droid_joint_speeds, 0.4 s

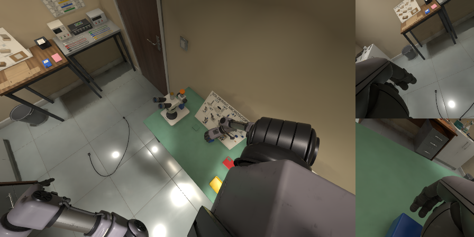R joints -32 34 68 104 -41 -112, 101 -428 57, 0 0 -100, 65 76 0, 60, tips 15 9 124, 24 84 126, 5 85 125, -14 85 121, -36 84 110. L joints 26 -2 108 -2 -96 -1, 565 262 486, 0 0 -100, -100 0 0, 96, tips 15 12 123, 26 -105 124, 5 -106 125, -16 -106 122, -40 -102 103. Torso joints 747. Base. Head -57 66. Camera 192 -51 1057, 22 -35 -91, -84 -54 0

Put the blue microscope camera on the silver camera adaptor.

[0.16, -0.07, -0.27, 0.03, -0.08, -0.18, 0.37, 0.000, 0.000, 0.000, 0.000, 0.000, 0.000, 0.000, 0.000, 0.000, 0.000, 0.000, 0.000, 0.000, 0.000, 0.000, 0.00, 0.00, 0.00, 0.00, 0.00, 0.00, 0.00, 0.000, 0.000, 0.000, 0.000, 0.000, 0.000, 0.000, 0.000, 0.000, 0.000, 0.000, 0.000, 0.000, 0.000, 0.000, 0.000, 0.000, 0.000, 0.000, 0.00, 0.00]
